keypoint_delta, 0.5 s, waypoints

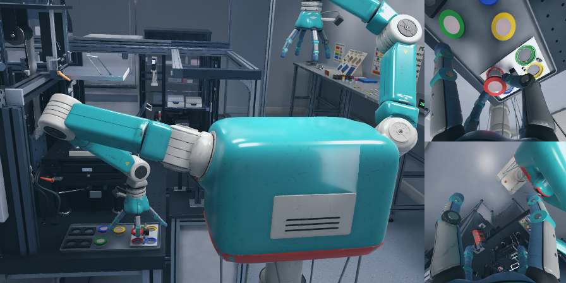R 295 122 1234, 0 100 0, -99 0 -16, 126, tips 0 -73 123, 72 0 123, 0 72 123, -72 0 123. L -213 684 1105, 1 100 0, -25 0 97, 34, tips 0 23 123, 89 0 115, 0 -24 124, -89 0 115. Base. Camera 740, 1 32 95, 100 -4 0

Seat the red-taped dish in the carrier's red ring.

R500500500 L500507499504500486496500515t500494498i500500500m500509497r499500500 B500500500
